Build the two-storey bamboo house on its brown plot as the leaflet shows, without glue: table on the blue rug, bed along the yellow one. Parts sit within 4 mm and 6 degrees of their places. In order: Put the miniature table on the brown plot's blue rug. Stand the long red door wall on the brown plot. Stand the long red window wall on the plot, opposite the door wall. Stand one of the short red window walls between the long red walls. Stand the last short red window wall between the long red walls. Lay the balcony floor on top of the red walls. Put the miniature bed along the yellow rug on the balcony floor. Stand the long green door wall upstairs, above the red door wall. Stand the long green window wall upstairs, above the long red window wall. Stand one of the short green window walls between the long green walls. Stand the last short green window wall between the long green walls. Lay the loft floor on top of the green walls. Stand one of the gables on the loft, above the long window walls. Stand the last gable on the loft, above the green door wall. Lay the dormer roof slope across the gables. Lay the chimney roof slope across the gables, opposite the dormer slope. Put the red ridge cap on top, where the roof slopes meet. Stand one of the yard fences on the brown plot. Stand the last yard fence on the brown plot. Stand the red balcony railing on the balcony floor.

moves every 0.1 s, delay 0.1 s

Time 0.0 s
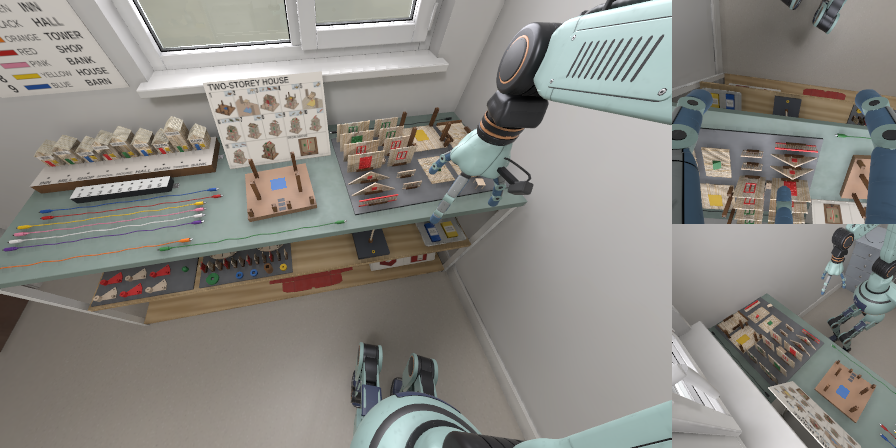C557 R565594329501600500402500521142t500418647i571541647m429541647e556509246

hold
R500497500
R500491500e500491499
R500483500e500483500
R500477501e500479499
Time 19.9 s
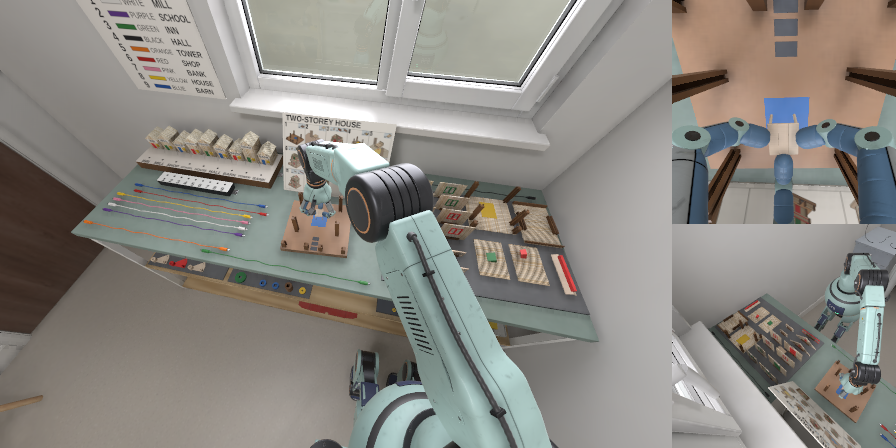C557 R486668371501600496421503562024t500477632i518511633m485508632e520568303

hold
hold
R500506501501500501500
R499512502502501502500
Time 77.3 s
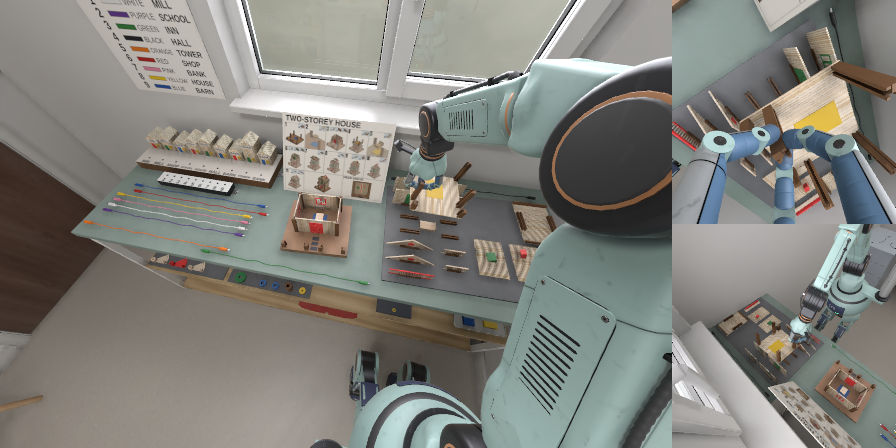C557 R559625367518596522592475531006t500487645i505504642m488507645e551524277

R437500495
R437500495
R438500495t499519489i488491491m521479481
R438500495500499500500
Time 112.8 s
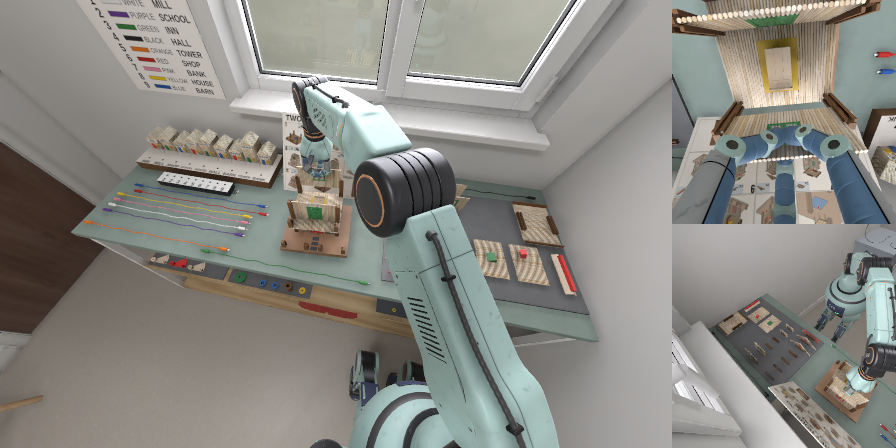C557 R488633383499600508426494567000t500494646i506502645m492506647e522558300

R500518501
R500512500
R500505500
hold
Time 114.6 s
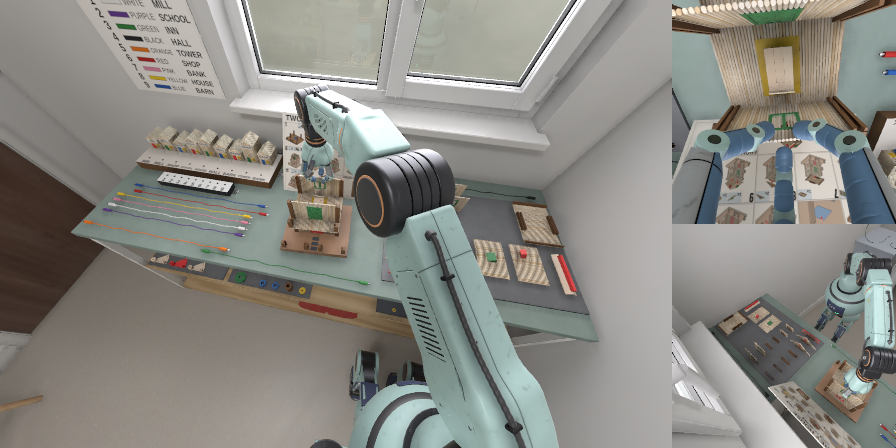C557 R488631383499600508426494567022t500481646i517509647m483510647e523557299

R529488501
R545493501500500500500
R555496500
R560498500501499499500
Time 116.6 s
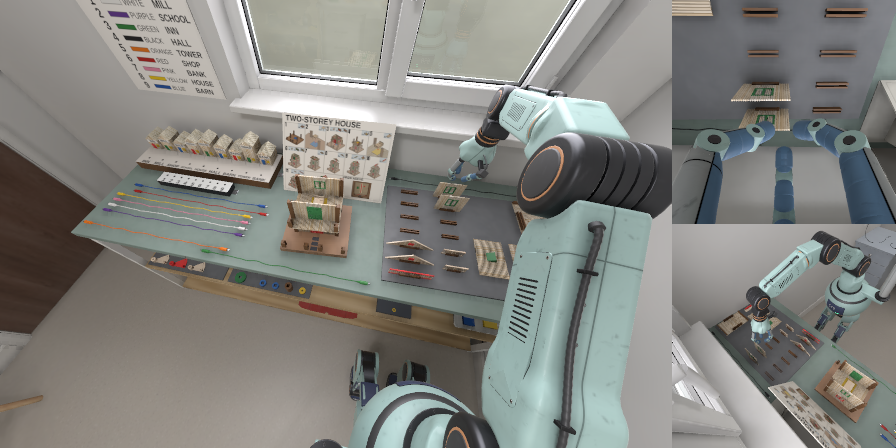C557 R607637384501599512423494564022t500481646i517509647m483510647e578553298

R519538500
R512537500
R506530500500500499500
R501519500
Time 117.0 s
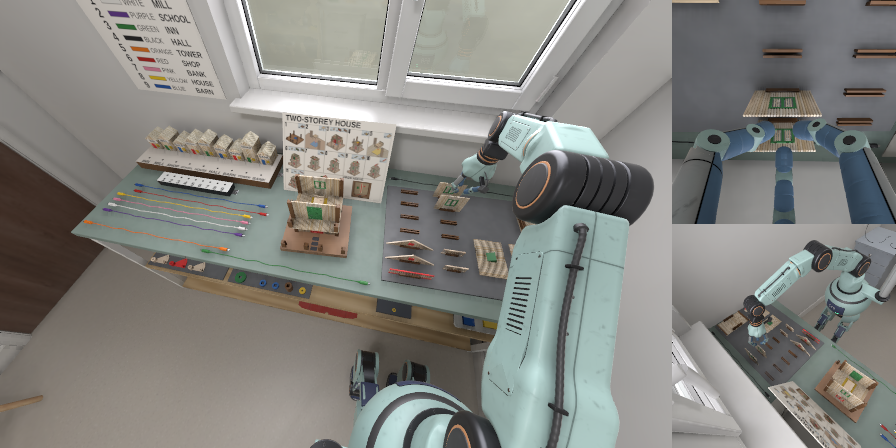C557 R613652384502599512423494563022t500481646i517509647m483510647e582561300

R499509500
hold
hold
R500506499
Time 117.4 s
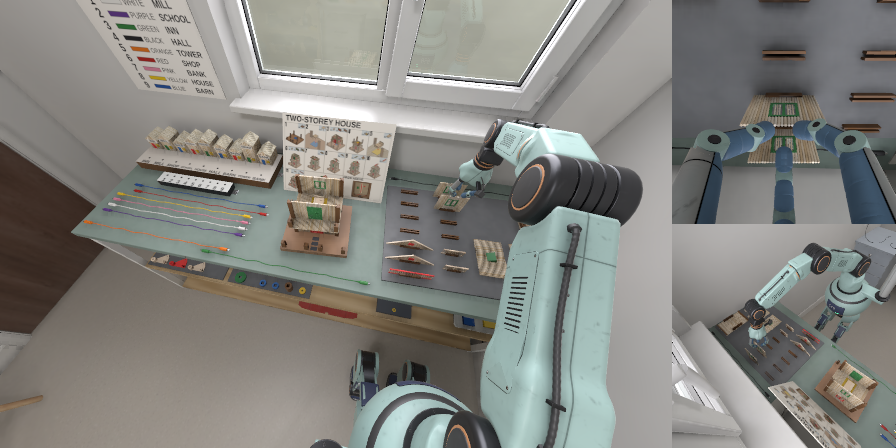C557 R613654384503599512423494563022t500481646i517509647m483510647e582562301

R500514498501500500500
R500519498
R500519499
R499518499
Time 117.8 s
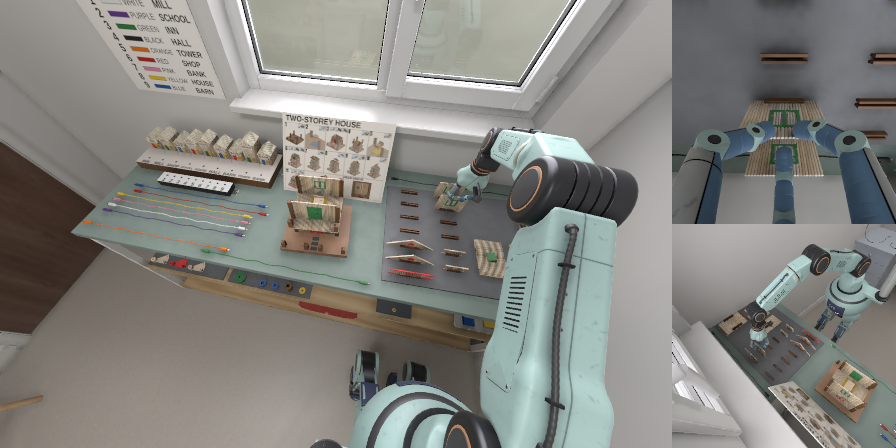C557 R613661384503599513423494563022t500481646i517509647m483510647e582564302

R499515500
R500508500
hold
hold
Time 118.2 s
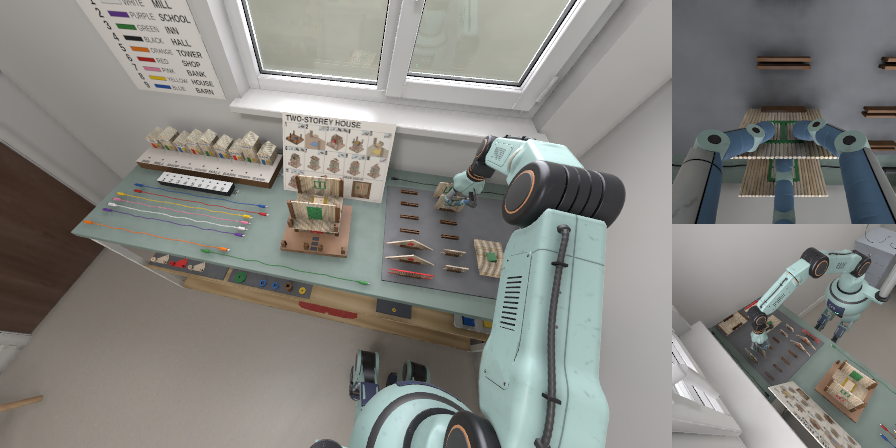C557 R613665384503599513423494563022t500481646i517509647m483510647e582566302

Rt500504500i495498500m505497500
hold
Rt500504501i495497500m505497500
Rt500504500i495497499m505497499
Rt500505500i495497500m505497500
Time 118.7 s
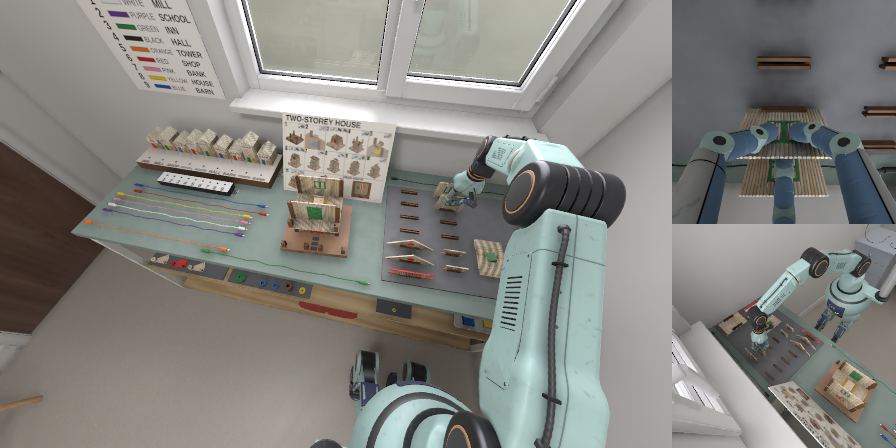C557 R613665384503599513423494563012t500485647i512507647m488507647e582566302

Rt500506500i495497500m505497500
Rt500505500i500501500m500500499
Rt500506499i501501499
Rt500505498i494497497m508495496
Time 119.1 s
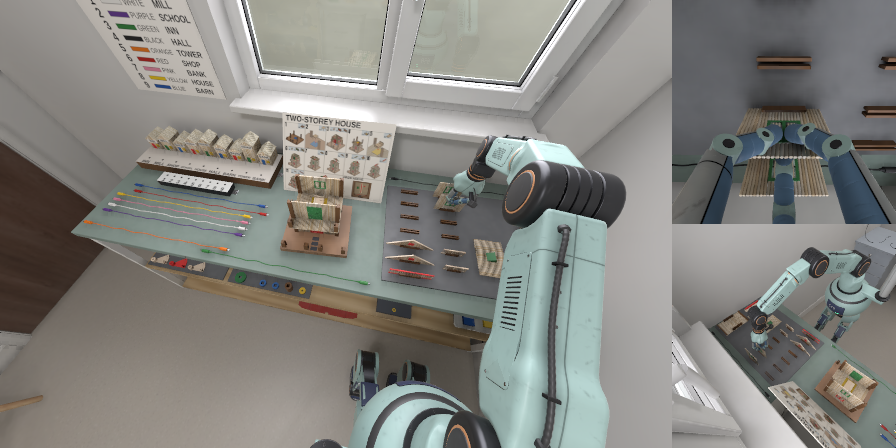C557 R613665384503599513423494563006t500491647i509505647m489507648e582566302

Rt500512493i483490490m519488489
Rt500518488i475486482m528483481
Rt500521486i474486479m530482477
hold
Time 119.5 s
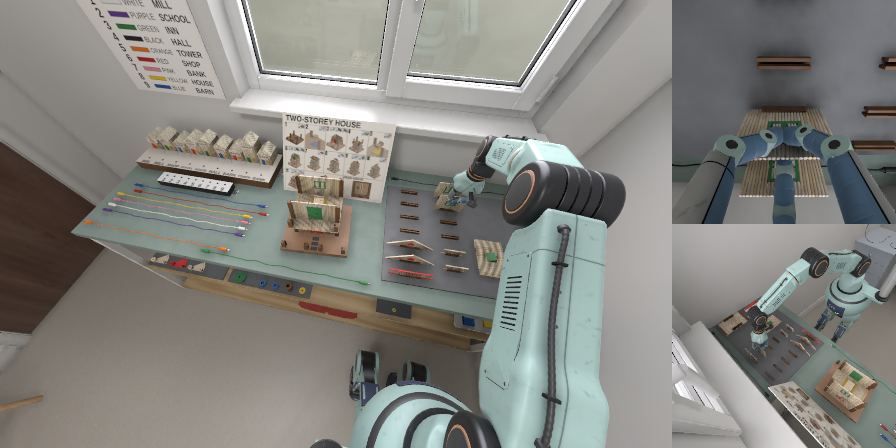C557 R613665384503599513423494563000t500493646i506502645m491506647e582566302

Rt500520487
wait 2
R500490500
R500478501
R500463500
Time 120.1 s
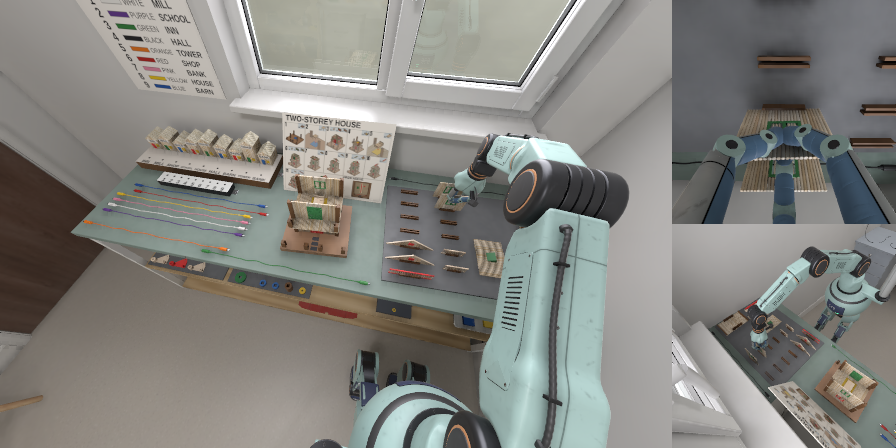C557 R613661384503599513423494563000t500493646i506501645m492506647e582564302

R500452500
R498443500
R496439500
R488439500
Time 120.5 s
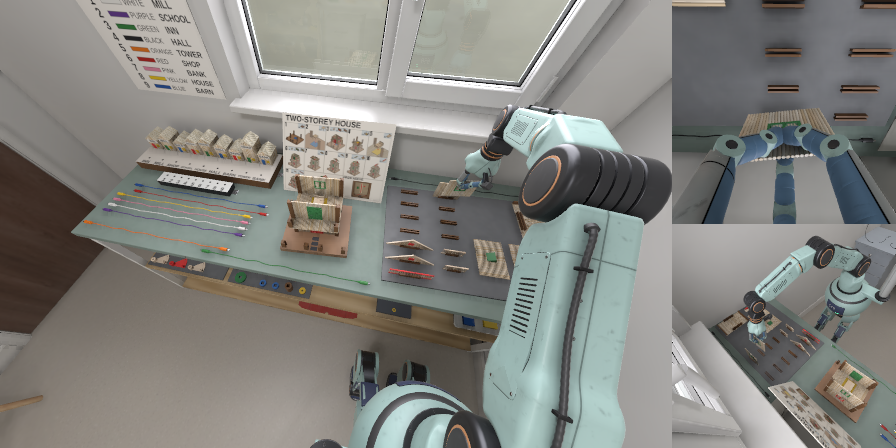C557 R612637384503599513423494563000t500493646i506501645m492506647e580553297

R479442498500498500500
R466450497500491500500
R454460497499483500500
R445473496499478501500
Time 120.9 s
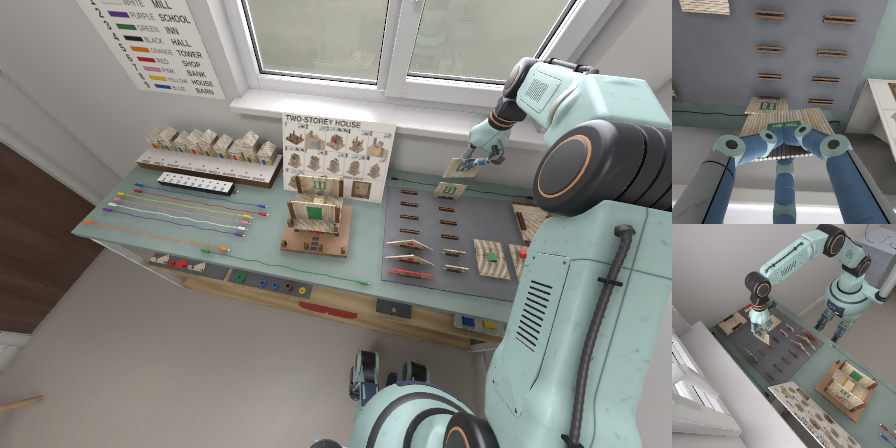C557 R598615383501599513415494553000t500493646i506501645m492506647e572542292

R440484495500477501500
R438493495500478500500
R436498495500479500500
R437500495499480501500
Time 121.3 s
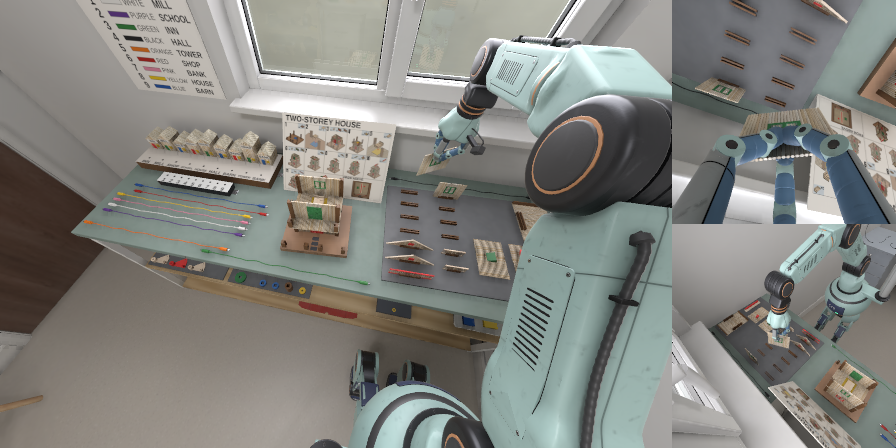C557 R571611381497599513403494522000t500493646i506501645m492506647e562534288

R438500495499480501500
R437500495500479501500
R437500495500479501500
R436499495500480500500
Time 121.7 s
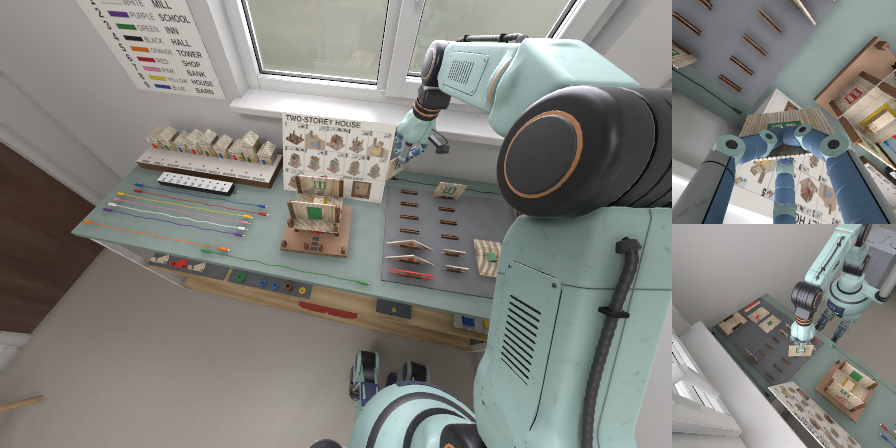C557 R544611378493599511401494491000t500493646i506501645m492506647e552532287

R436500495500480500500
R437500496500480501500
R437500496500479501500
R437500495500480501500
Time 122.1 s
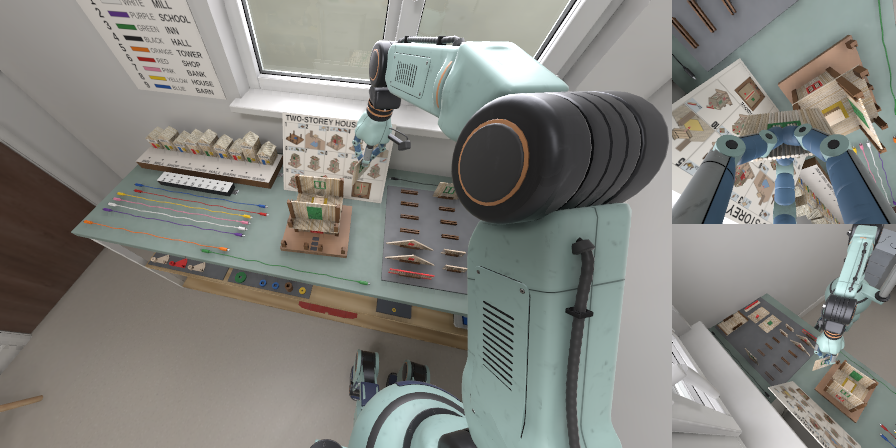C557 R516611377490599508408494462000t500493646i506501645m492506647e541535288

R437500495500480501500
R436501495500478501500
R438502496500477500500
R441503496500477500500
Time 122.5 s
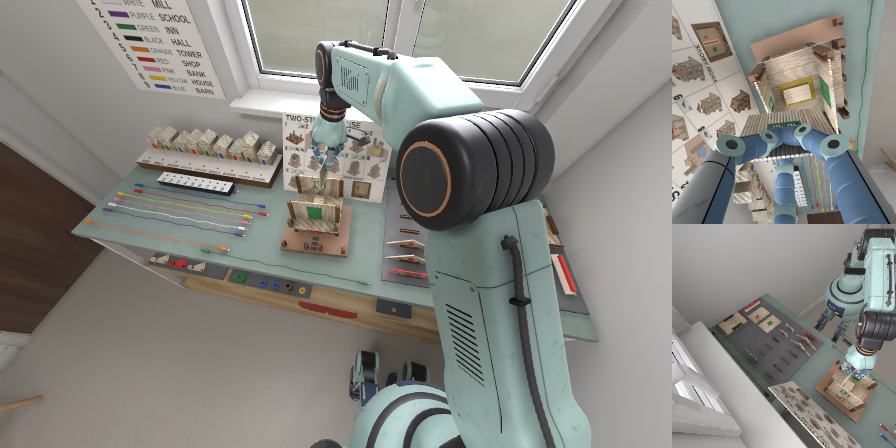C557 R488611374488599505425494434000t500493646i506501645m492506647e528542292

R447505496500480501500
R459507497500488501500
R474508498
R487506499
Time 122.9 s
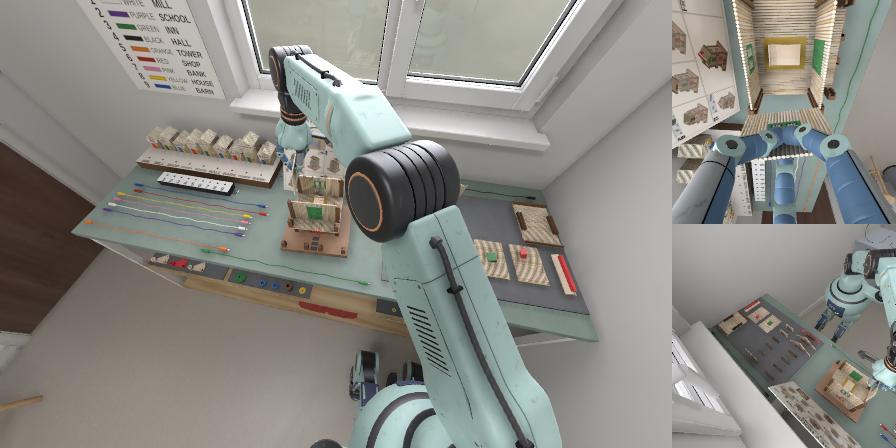C557 R470614373488599502439494421000t500493646i506501645m492506647e518553295

hold
hold
hold
hold
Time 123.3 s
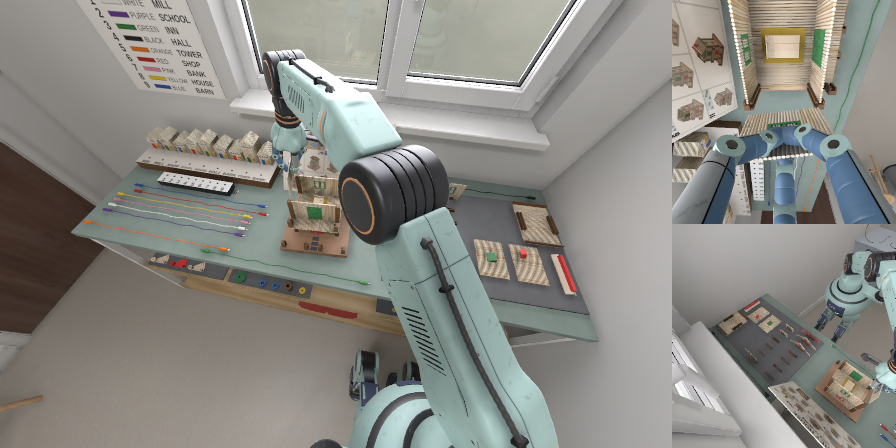C557 R469614373487599502439494421000t500493646i506501645m492506647e517553295

R499503501499503498500
R498506501497506496500
R498508500497507496500
R499508500498505496500
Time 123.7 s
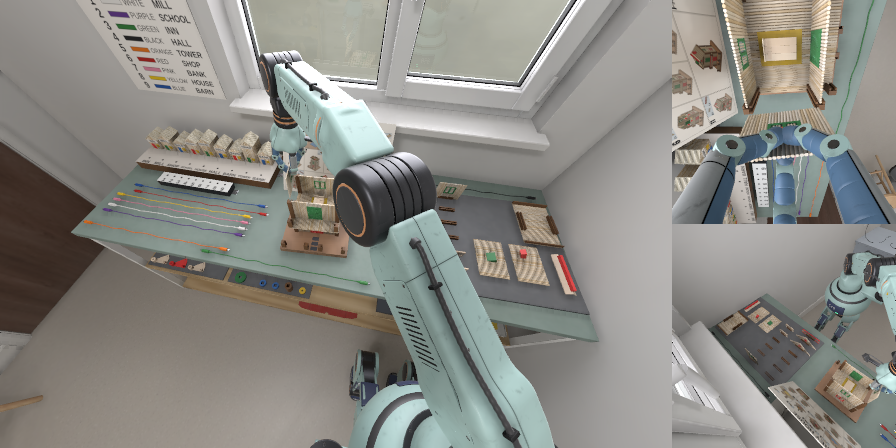C557 R469616373491600500433494426000t500493646i506501645m492506647e515559297

R500508500499503498500
R499509501
hold
hold
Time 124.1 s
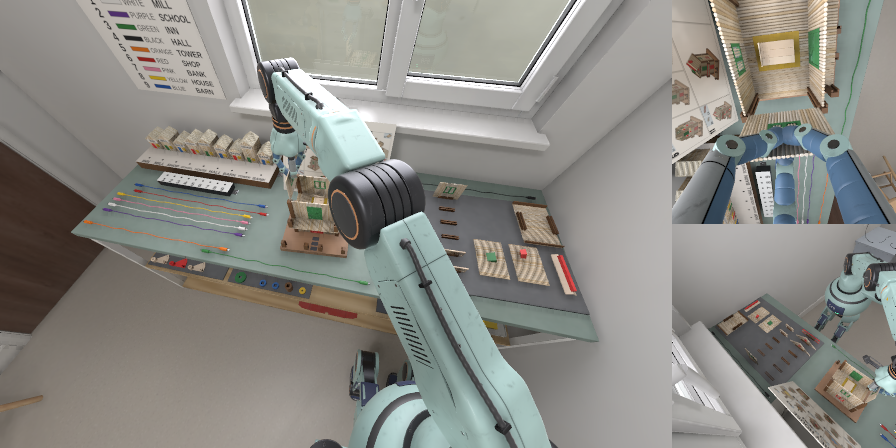C557 R468620373493600499431495428000t500493646i506501645m492506647e514561297

R500500500
hold
R500502500
R500509500
R500519500
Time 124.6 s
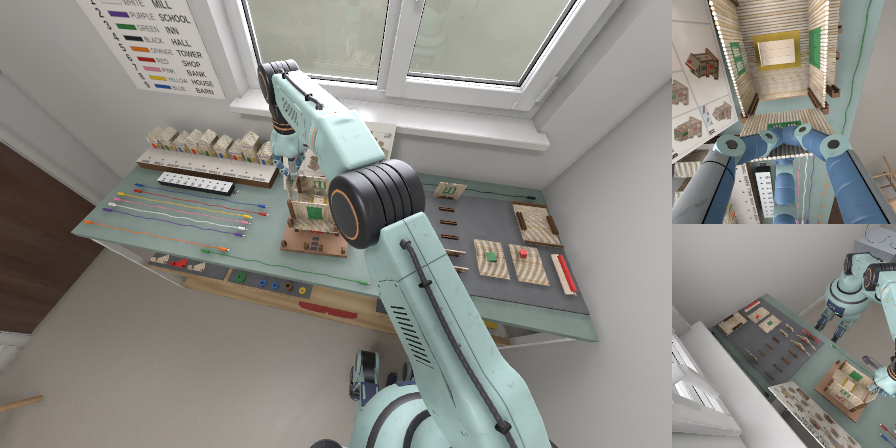C557 R468621373493600499431495428000t500493646i506501645m492506647e514561298

R500528500500500499500
R500531500
R500529500
R500525500
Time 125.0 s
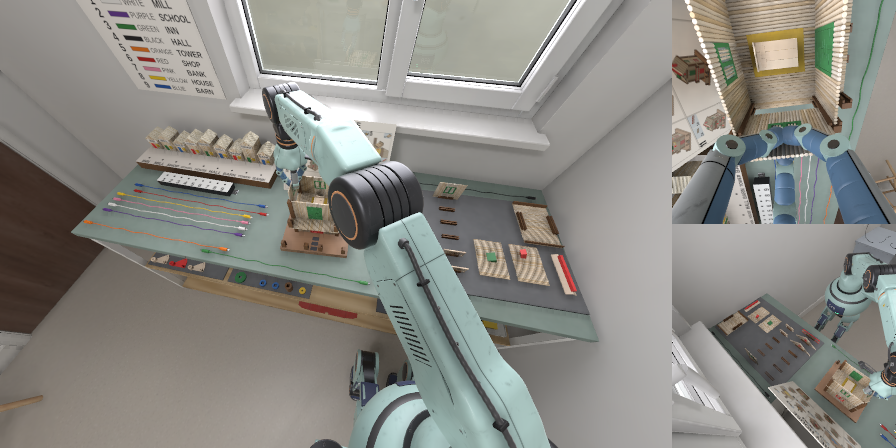C557 R468634373494600499431495428000t500493646i506501645m492506647e514563298

R500518500
R500511500
R500505500
hold
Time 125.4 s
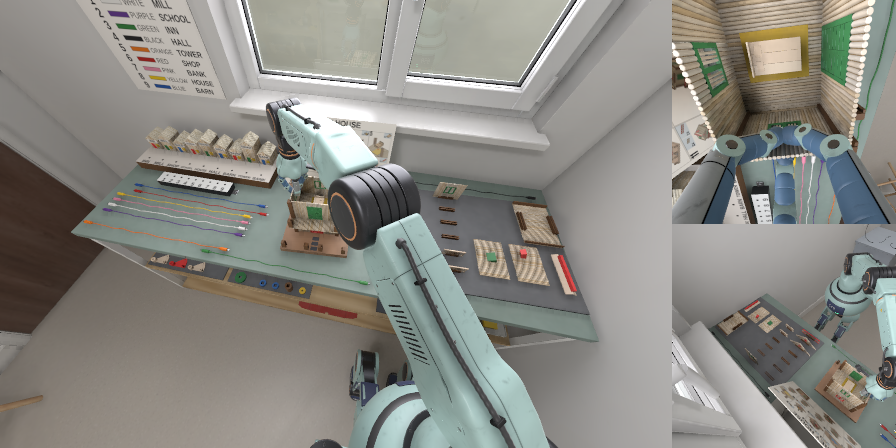C557 R468639373494600499431495428000t500493646i506501645m492506647e514564299

hold
Rt500515490i480490486m522486484
Rt500505497i493496496m508495496
Rt500499500i501501500m499500500
Rt500497500i503502500m497502500
Rt500496500i504503500m496502500
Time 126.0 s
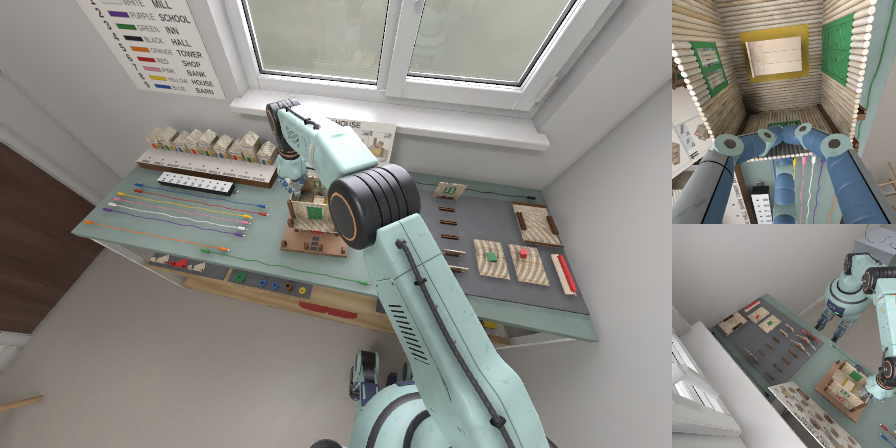C557 R468639373494600499431495428005t500490647i508502646m490507648e514564299

Rt500491500i507506501m492504499
Ri507506501m494503499
Ri505505501m496501499
hold
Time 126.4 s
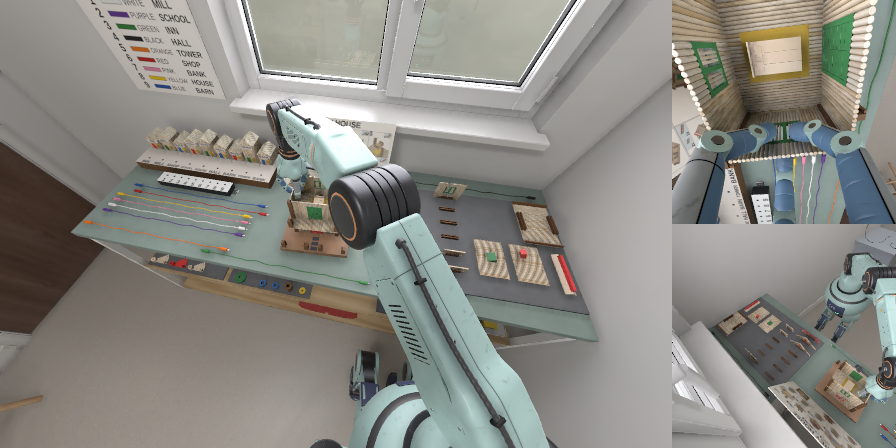C557 R468639373494600499431495428021t500482647i515508646m484510646e514564299

Rt500499500
R500498500i501501500
R500489500
R501480500
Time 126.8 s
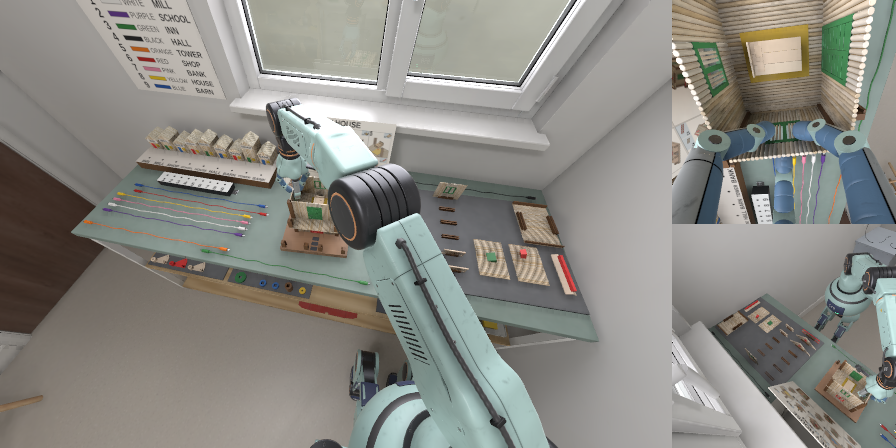C557 R468637373494600499431495428022t500481647i516509647m483510646e514564298

R503476500
R507478502
R520484507500503500500
R535491511500509501500
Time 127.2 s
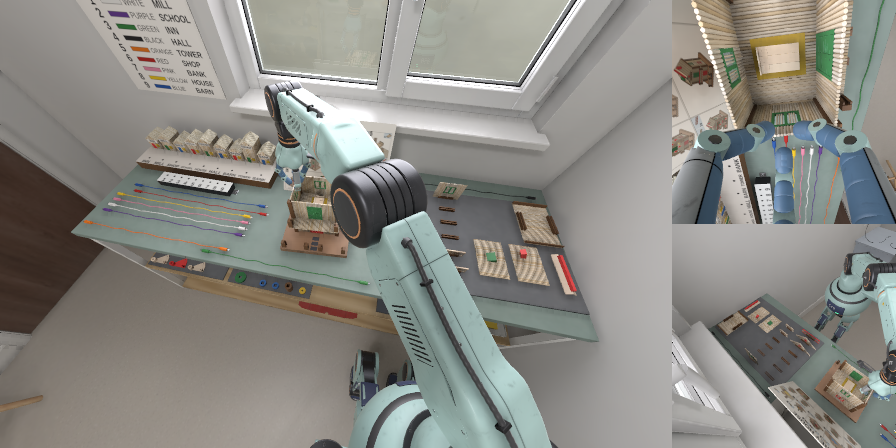C557 R473628375494600500430496429023t500481647i517510647m483510646e516560298

R549495514501519502500
R557497516501527503500
R560499517502529503500
R560500518502526502500
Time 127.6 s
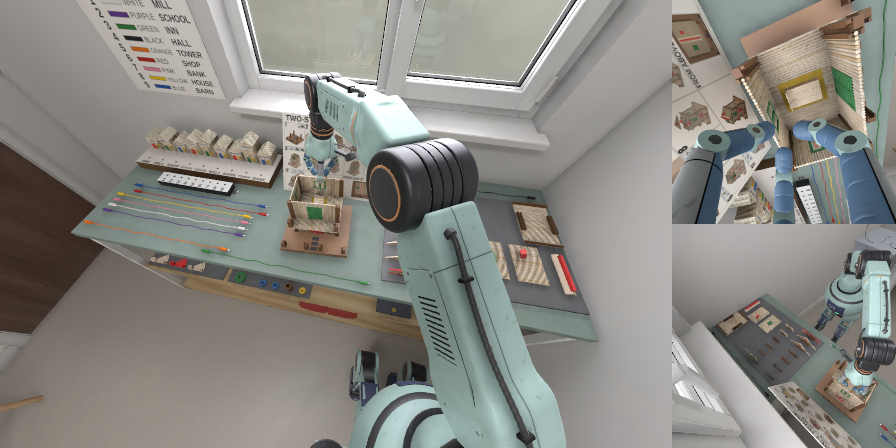C557 R495627381490599504410493457023t500481647i517510647m483510646e530551298

R560499518502524501500
R560500518502524501500
R560500517502524501500
R559500517503524500500
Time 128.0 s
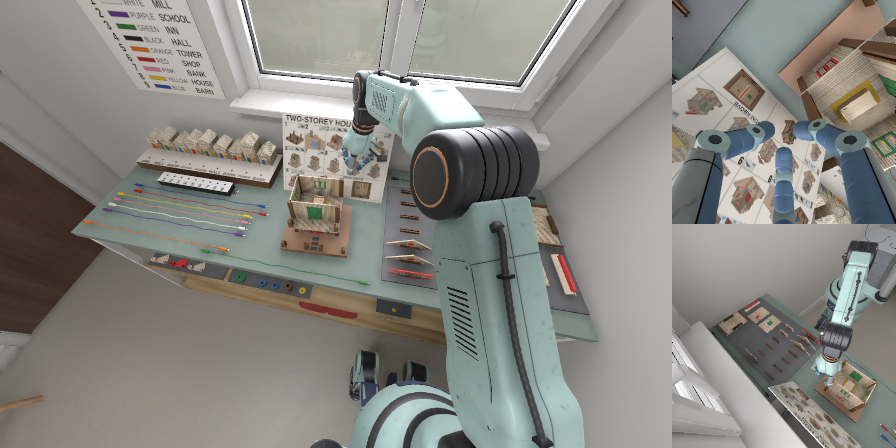C557 R522627389491599511401491492023t500481647i517510647m483510646e542548299

R559500518503523500500
R560501518503523500500
R559502518503524500500
R559504518503526500500
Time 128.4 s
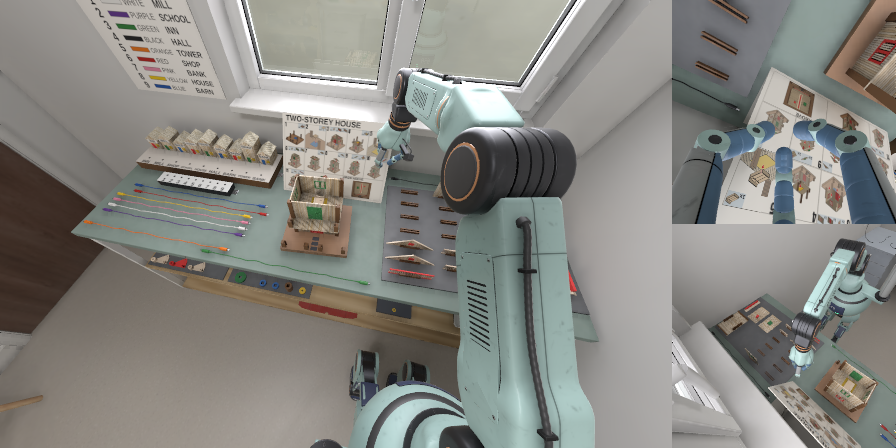C557 R548627397495598518404490527023t500481647i517510647m483510646e553550301

R557511517503528499500
R553518516503528499500
R543526513503520499500
R534532510502511499500
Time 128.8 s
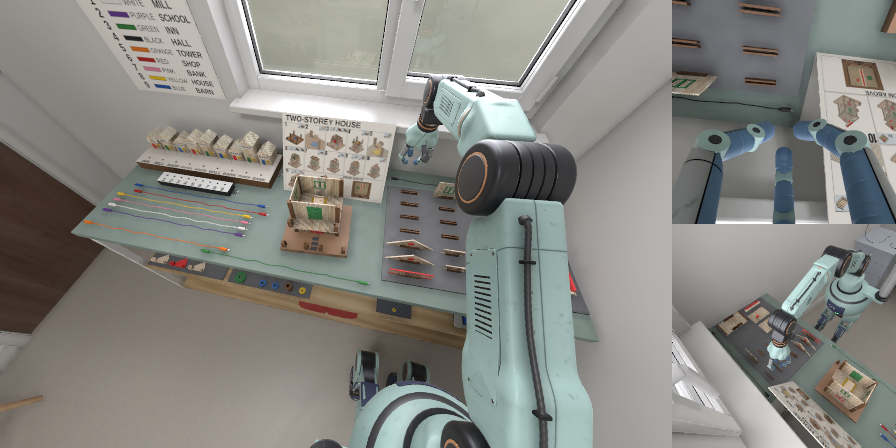C557 R571635404503598522421489560023t500481647i517510647m483510646e561559305

R522536507501504499500
R514539504
R507535502
R503527500
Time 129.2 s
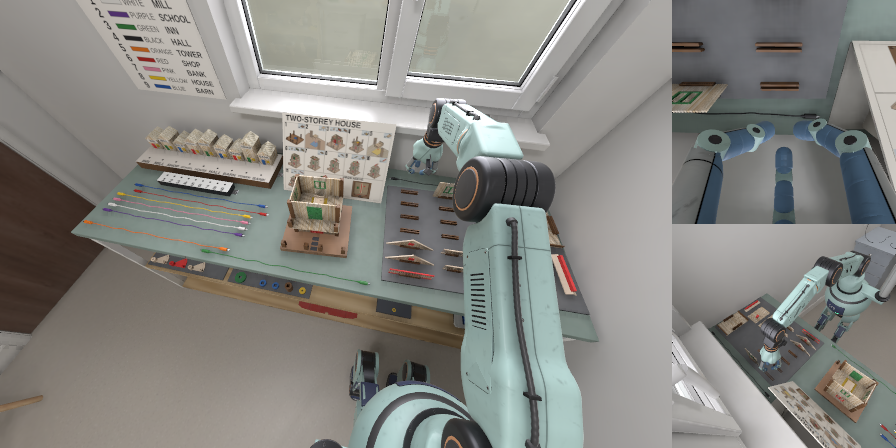C557 R578650406504597522423489563023t500481647i517510647m483510646e564569308

R501514500
hold
R500500500
hold
hold
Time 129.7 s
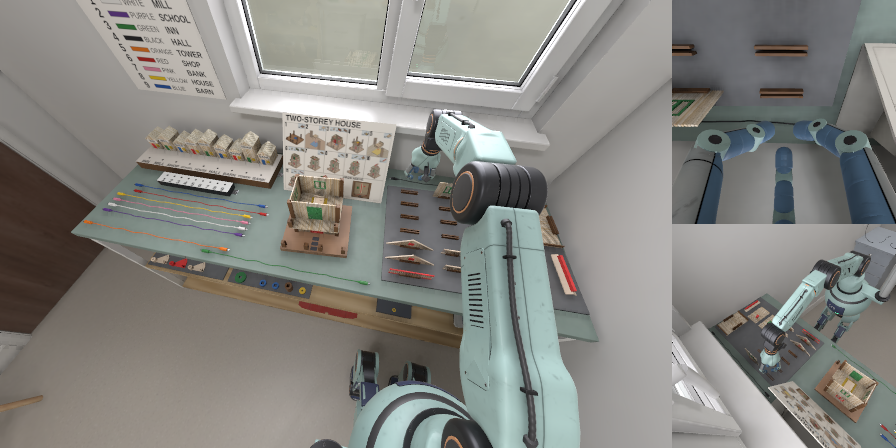C557 R578654406504597522423489562023t500481647i517510647m483510646e564571309

B500497500
B500491500
B501484500
B501478500
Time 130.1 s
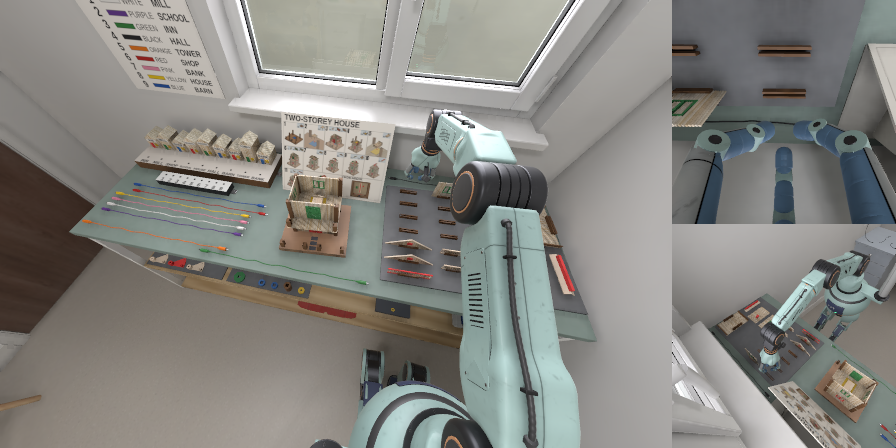C557 R578654406504597522423489562023t500481647i517510647m483510646e565570309

B501473500
B501469500
B502466500
B502465500
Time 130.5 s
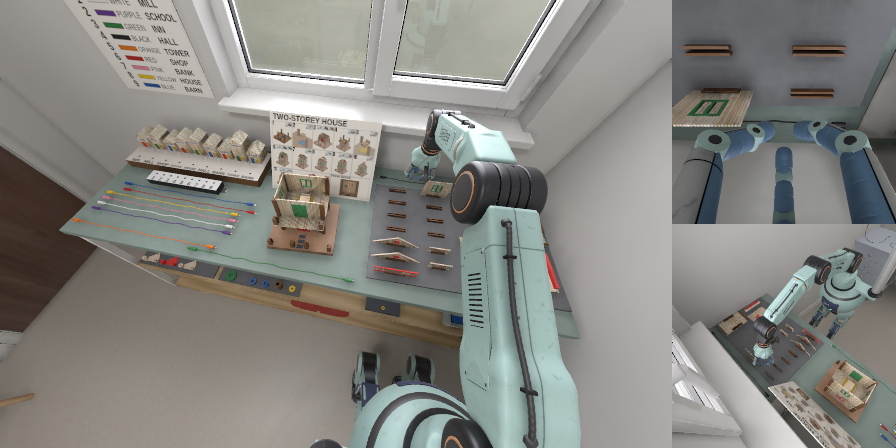C557 R578654406504597522423489562023t500481647i517510647m483510646e564571309

B501466500
B501468500
B501470500
B501474500
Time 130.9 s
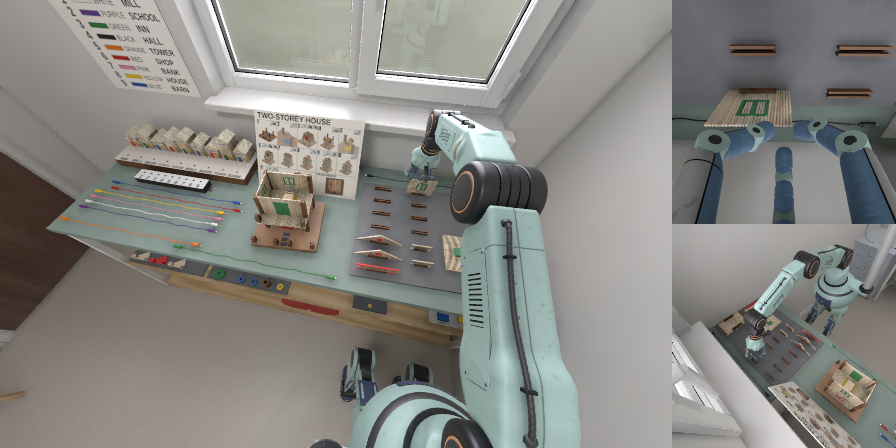C557 R578654406504597522423489562023t500481647i517510647m483510646e564571309

B501479501
B501485501
B501491500
hold
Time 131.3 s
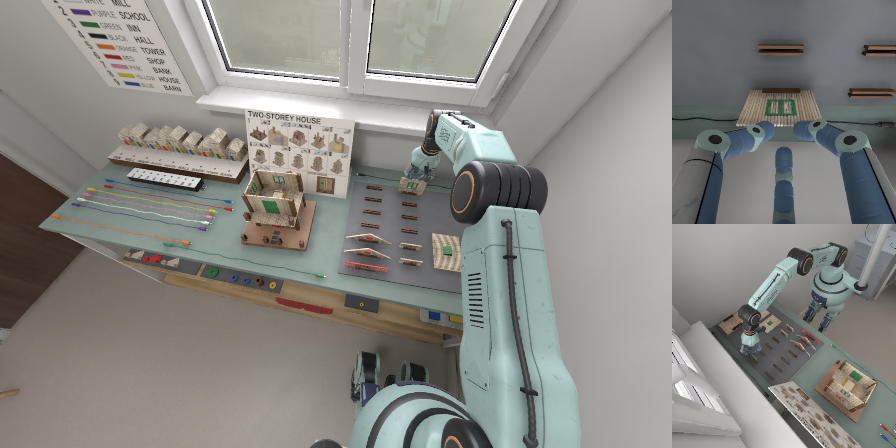C557 R578654406504597522423489562023t500481647i517510647m483510646e564571309

hold
hold
hold
hold
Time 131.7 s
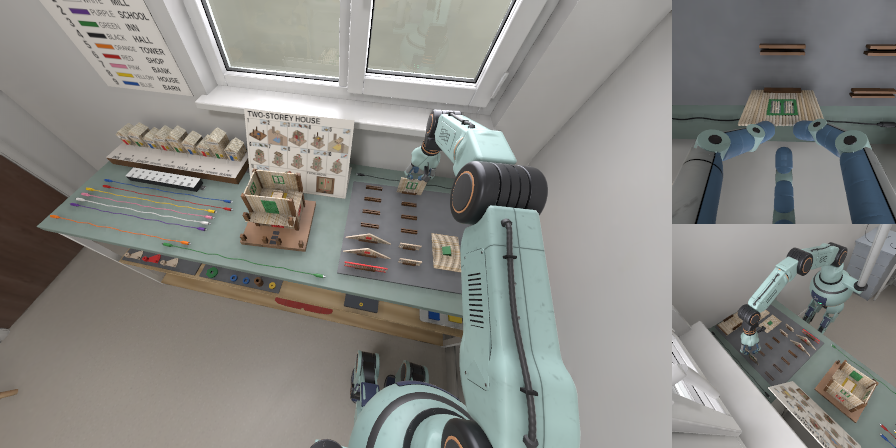C557 R578654406504597522423489562023t500481647i517510647m483510646e564571309

R501507500
R501514500
R502519500
R501521500
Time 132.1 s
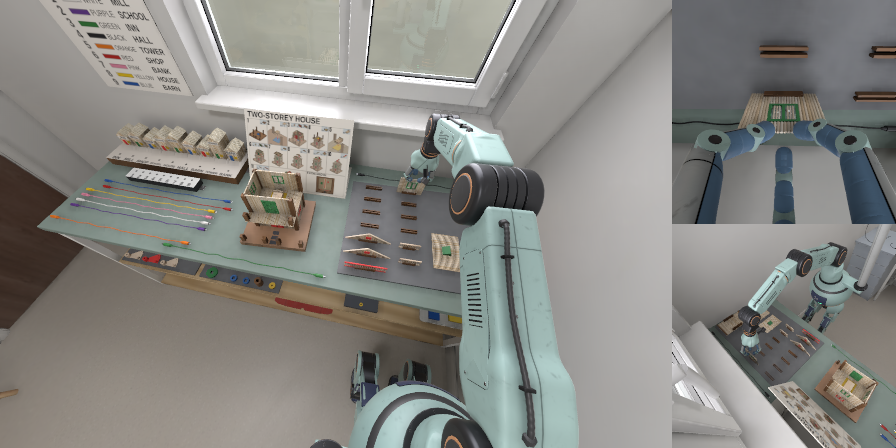C557 R579659406504597522423489562023t500481647i517510647m483510646e565573309

R501519499
R500515499
R500508500
hold
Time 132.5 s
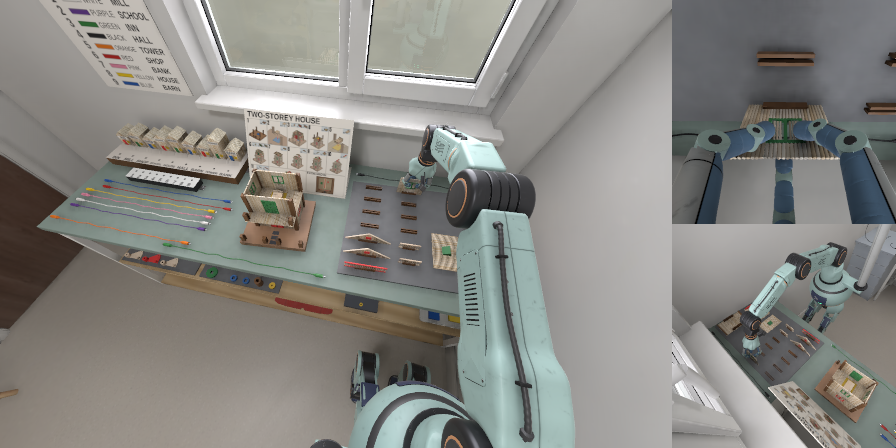C557 R579665406504597522423489562023t500481647i517510647m483510646e565576310

hold
Rt500505500i496498500m504498500
R500500500
Rt500505500i496498500m504498500
Rt500505500i496497500m504498500
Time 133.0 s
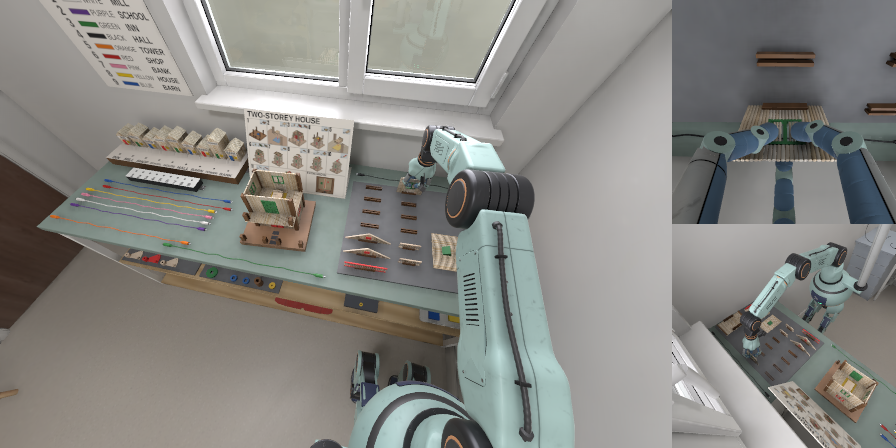C557 R579665406504597522423489562014t500486647i513508647m487508646e565576310

Rt500505500i496497500m504498500
Rt500505500i496497500m504498500
Rt500505500i495497500m500499500
Rt500506500i495498500
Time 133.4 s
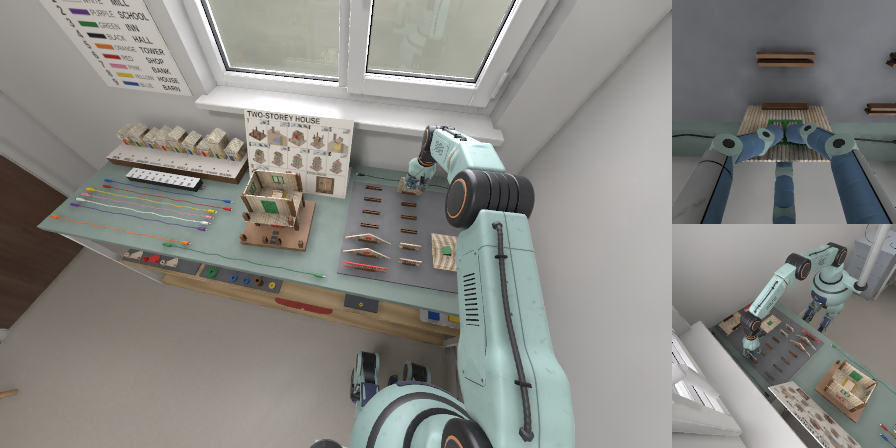C557 R579665406504597522423489562006t500491647i509505647m489507647e565576310

Ri495497499m500500499
Rt500508495i490494493m512493493
Rt500515489i481489485m523487486
Rt500521484i474485477m529483478
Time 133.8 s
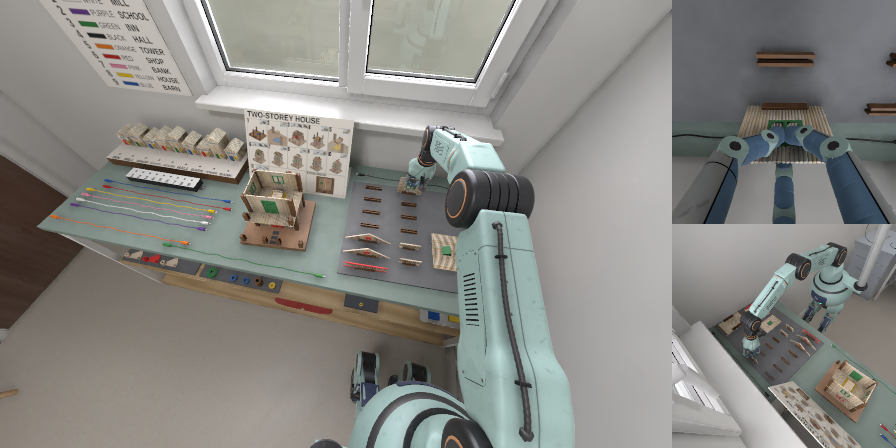C557 R579665406504597522423489562001t500494646i506503646m489506646e565576310

Rt500521486m528484479
Ri475486479
Rt500520487
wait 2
R500490500
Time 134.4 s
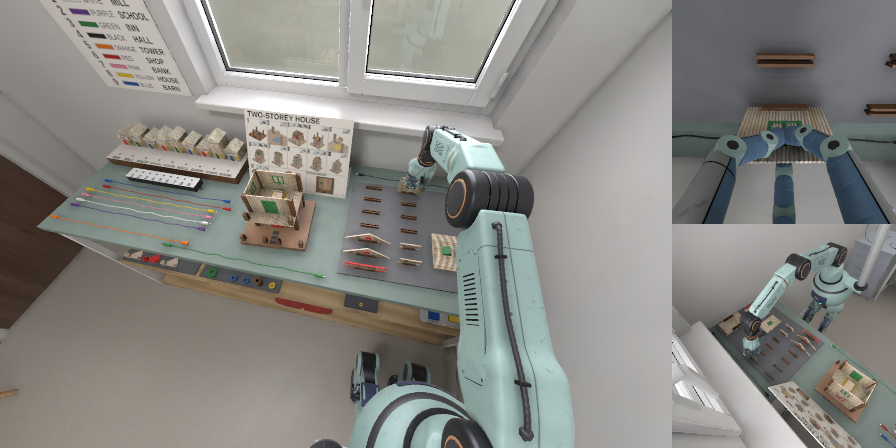C557 R579665406504597522423489562000t500494646i506502646m490506646e565577310

R499478499500500500500
R489466497
R476461493500498500500m526484480
R462462489500487500500
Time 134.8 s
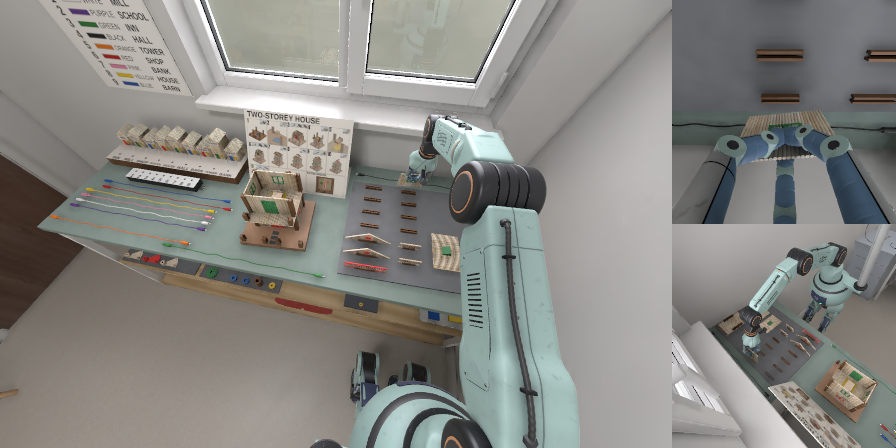C557 R574653404504597522422489562000t500494646i506502645m492507646e562566307

R451466486500475500500
R446472485500471500500m524482480
R444476484499472500500
R442478483499473501500
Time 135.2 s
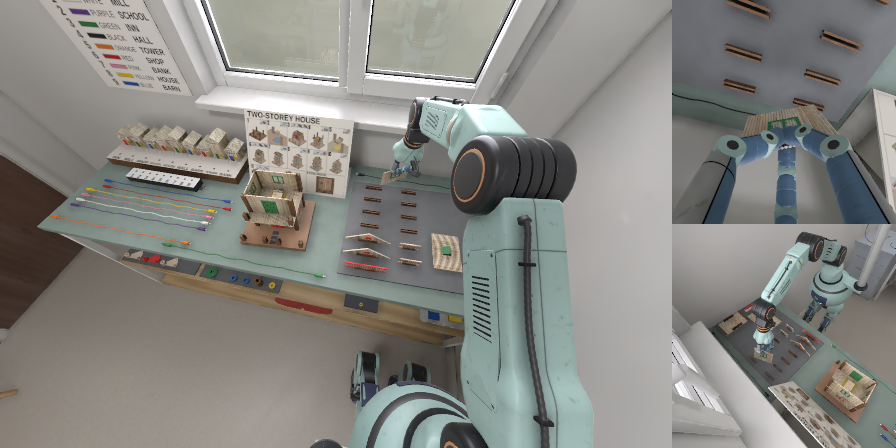C557 R551640398496597522404490527000t500494646i506502645m493508646e554552301

R442479483500474501500
R442480484500475501500
R443480484499475500500
R443480484499475500500
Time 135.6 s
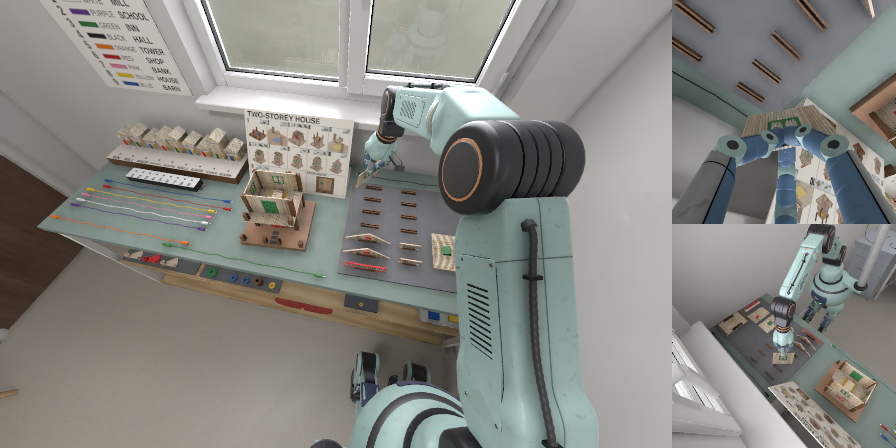C557 R526631391488597519401490489000t500494646i506502645m493508646e545545297

R442480484500475501500
R441479484500475501500
R442480484500475501500
R442481484500474501500
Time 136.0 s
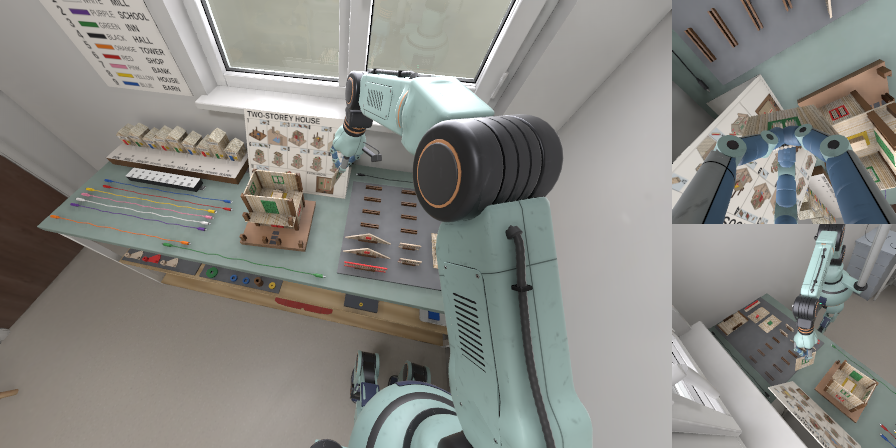C557 R500622384481597513412489453000t500494646i506502645m493508646e536543294

R442482484499472500500
R445484485499472500500
R450488487500476501500
R462494490500485501500
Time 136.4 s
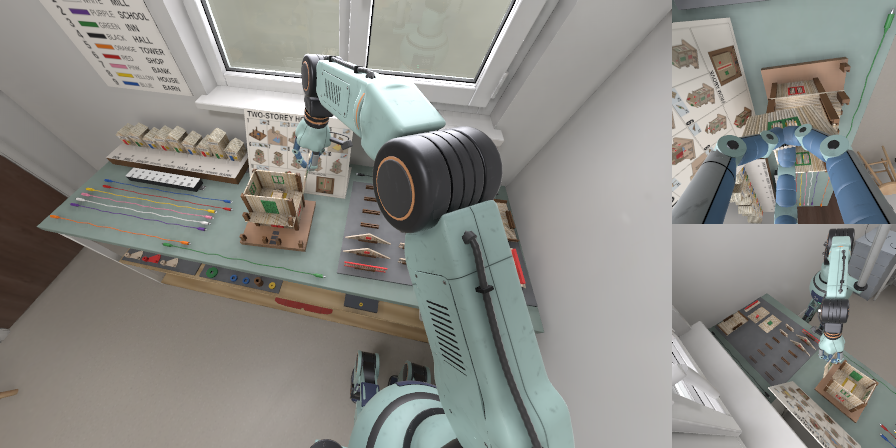C557 R476615377478597505437489423000t500494646i506502645m493508646e525548295

R476500493
R489502496
R496501499
hold
